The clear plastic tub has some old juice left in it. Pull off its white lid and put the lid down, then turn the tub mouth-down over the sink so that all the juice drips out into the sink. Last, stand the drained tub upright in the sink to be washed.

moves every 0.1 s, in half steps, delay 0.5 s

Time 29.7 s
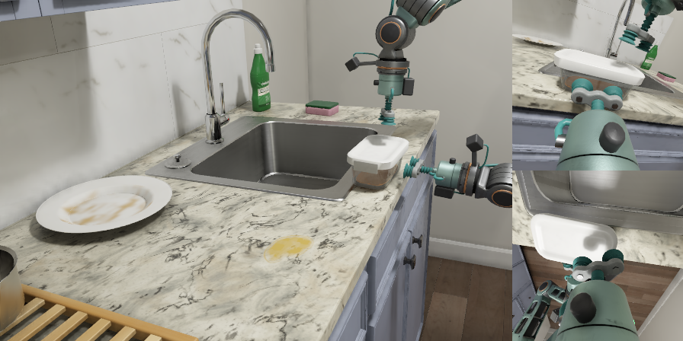C521 R566579513491599493509508599040e634499545 L574597495414492550550500587040e624636407

hold
hold
R499512498
R499524498
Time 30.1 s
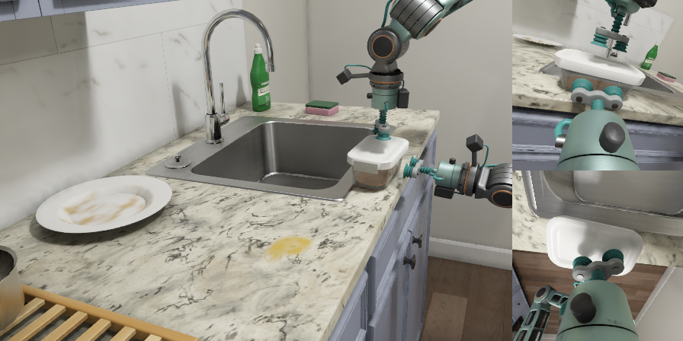C521 R561583503496600502507499600040e626502530 L574597495414492550550500587040e624636407

R499526498499502498500
R500520500
R500516500500500500500
R500512500
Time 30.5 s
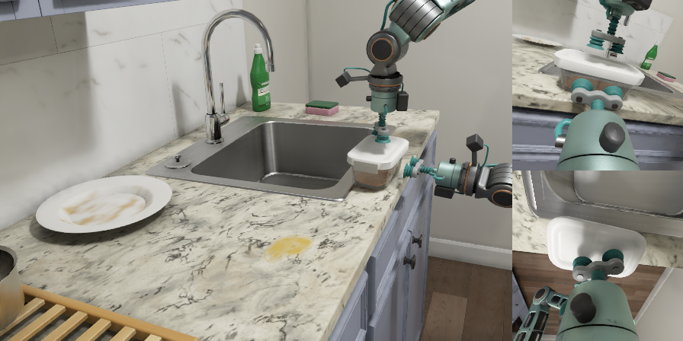C521 R561583503496600502507498600040e626502529 L574597495414492550550500587040e624636407

hold
hold
hold
R502502499
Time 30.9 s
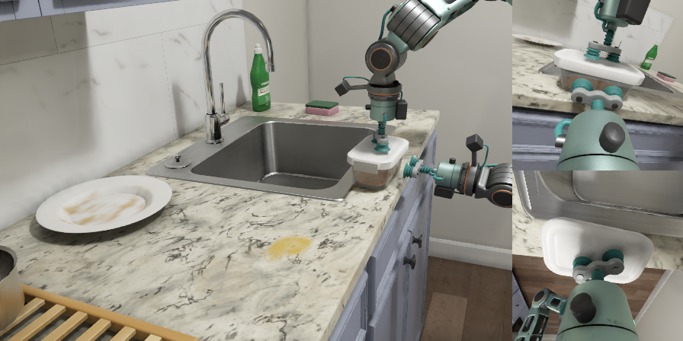C521 R561588503497600502508498600040e624505529 L574597495414492550550500587040e624636407

R502506499
R500506500498500501500
R500500500500500500500
hold
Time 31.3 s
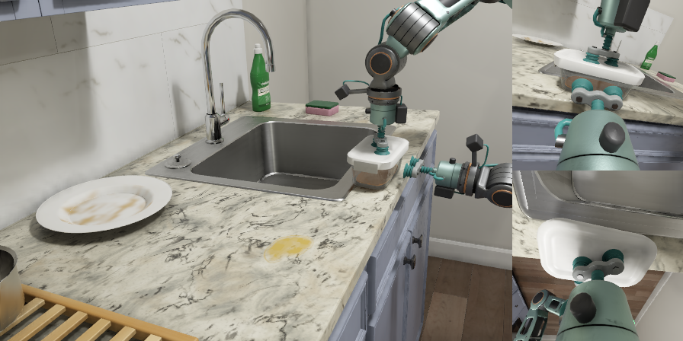C521 R561590503496600502507498600040e624506529 L574597495414492550550500587040e624636407

hold
R500500500
hold
hold
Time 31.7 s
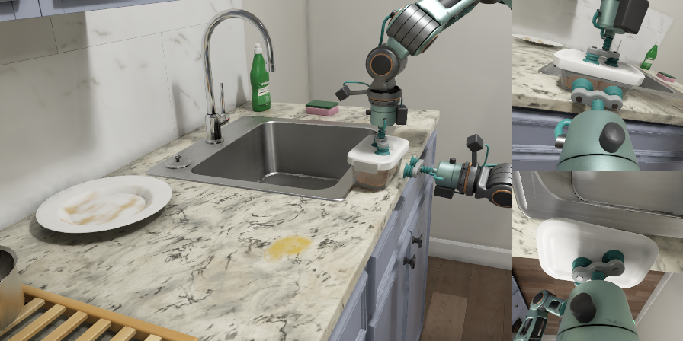C521 R561591503496600501507499600040e624507530 L574597495414492550550500587040e624636407

R500500500500500500460
hold
R500500500498500501500
hold
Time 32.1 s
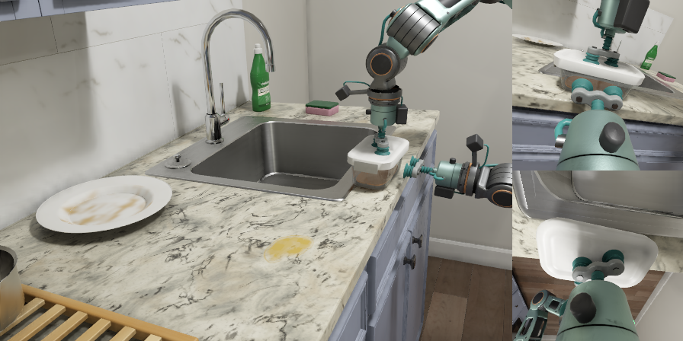C521 R561590503496600502508498600040e624506530 L574597495414492550550500587040e624636407

hold
hold
hold
hold
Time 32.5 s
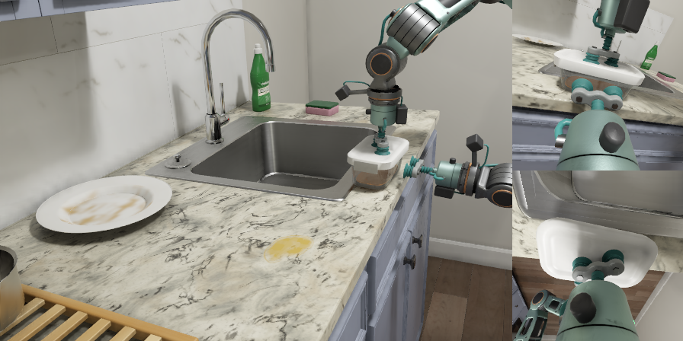C521 R561590503496600502507498600040e624506530 L574597495414492550550500587040e624636407

hold
hold
hold
R500494500
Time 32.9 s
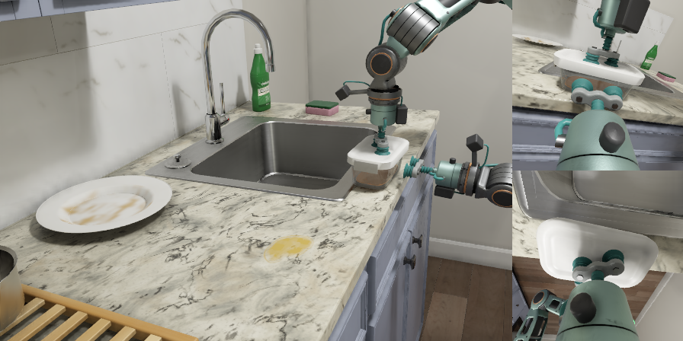C521 R561590503496600501507499600000e624507530 L574597495414492550550500587040e624636407

R500488500
R500478500
R500472500
R500468500
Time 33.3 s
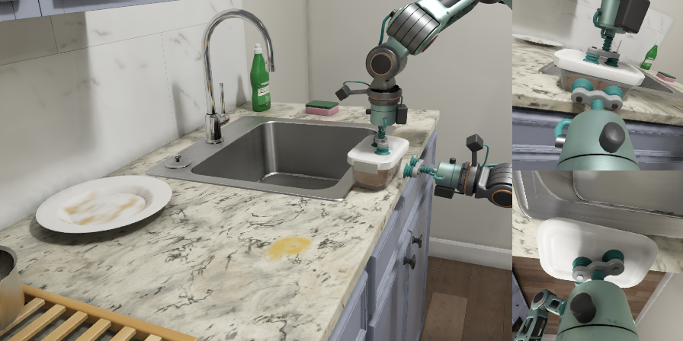C521 R561590503496600501508499600000e624507530 L574597495414492550550500587040e624636407

R500468500
R500478500
hold
hold
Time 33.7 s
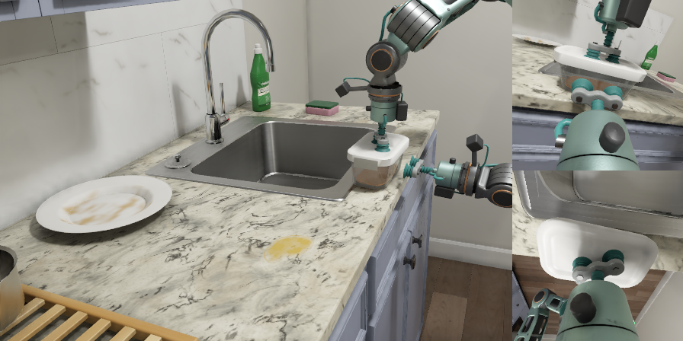C521 R561588503496600501508499600000e625505530 L574597495414492550550500587040e624636407

hold
R506490513
R513478527503498501500
R521470546504492505500
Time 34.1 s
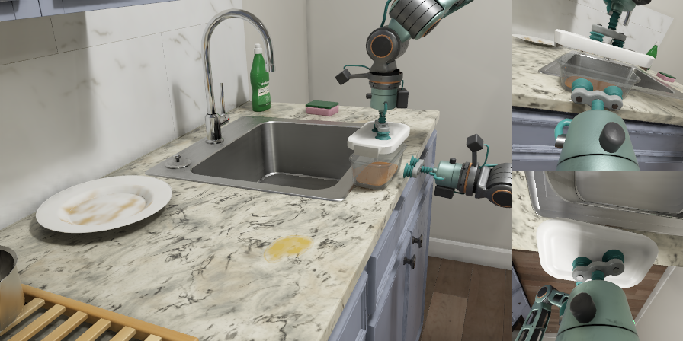C521 R561582503496600501507499600000e626502529 L574597495414492550550500587040e624636407

R527468563507484508500
R530470578515474512500
R532476589521466518500
R533482592521460520500
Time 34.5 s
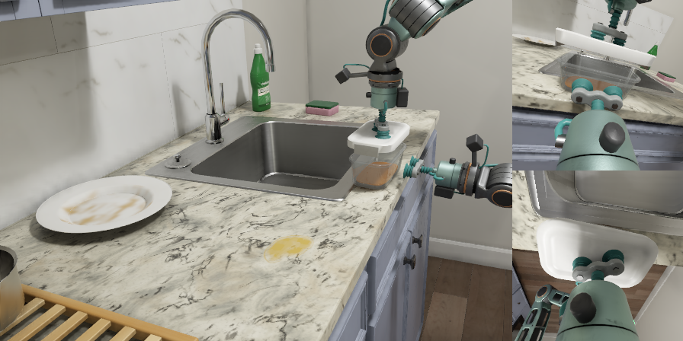C521 R561581504496600501507499600000e627501530 L574597495414492550550500587040e624636407

R533484592521458520500
R533486594521458520500
R534490596521458518500
R535494600519456513500
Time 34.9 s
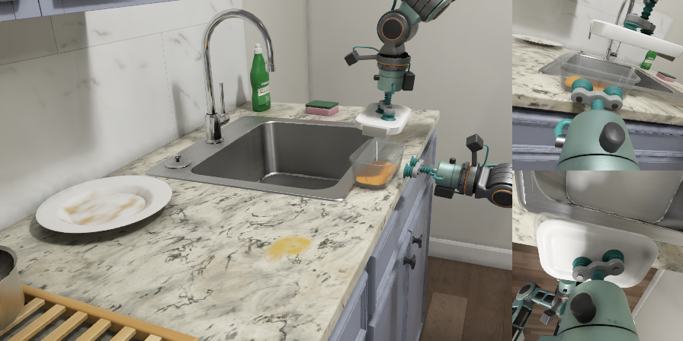C521 R567574517489599507496493600000e636494539 L574597495414492550550500586040e624636406

R537500604515454506500
R537508604511454501500
R539514603509456495500
R539518603506458487500
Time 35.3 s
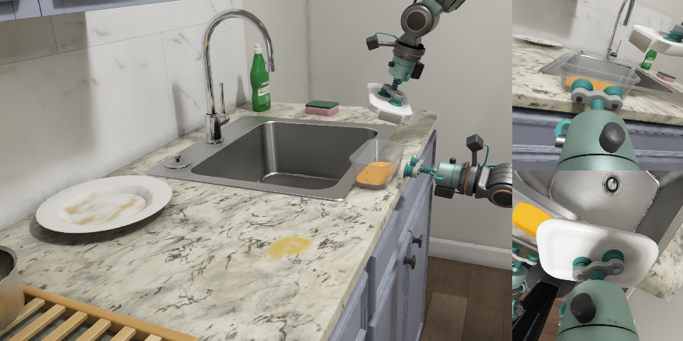C521 R574571537470594517468474591000e651487552 L574597495414492550550500586040e624636406

R536522602504458482500
R535528600503458476500
R535534600503458472500
R535534600503460470500
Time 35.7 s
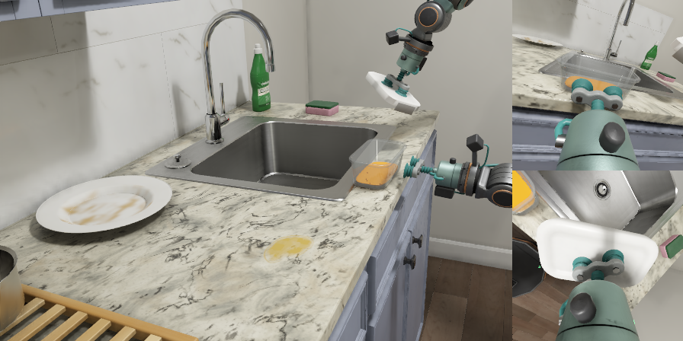C521 R582571559458590515442461572000e668487568 L574597495414492550550500586040e624636406

R535536598502462468500
R534540596502462468500
R532548589503464470500
R523558564503474478500
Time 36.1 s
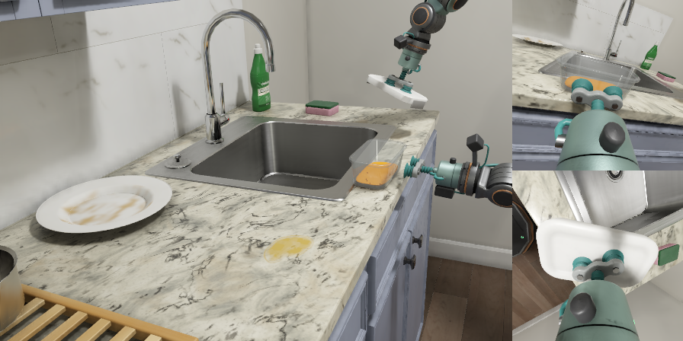C521 R590576582467594506418468548000e676492576 L574597495414492550550500587040e624636406

R513564538503484489500
R508556516503492495500
R504542505
R500528500
